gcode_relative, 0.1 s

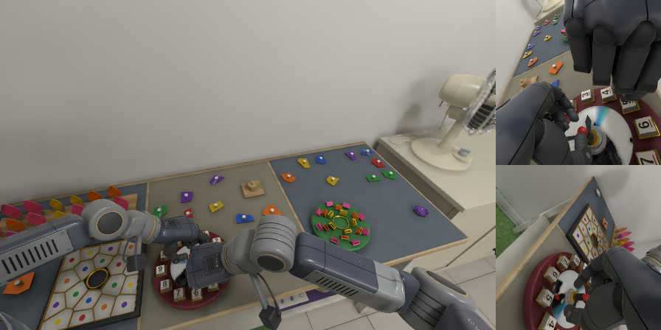R 328 131 884, 36 16 -92, -40 92 0, 14, tips 15 26 124, 16 67 125, 6 43 74, -10 40 66, -21 39 59. L 384 194 850, -6 -13 -99, -63 78 -6, 8, tips 18 -30 106, 18 -63 108, 6 -44 74, -10 -40 66, -22 -40 59. Base. Camera 116 13 1416, 74 10 -67, 14 -99 0

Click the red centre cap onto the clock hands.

T1 G91 G1 X0.0 Y0.0 Z0.0 A0.0 B0.0 C0.0 S13.9
T2 G91 G1 X0.7 Y0.3 Z1.2 A1.4 B-1.9 C0.2 S7.6
T2 M100 (little) 0.9 1.0 0.6
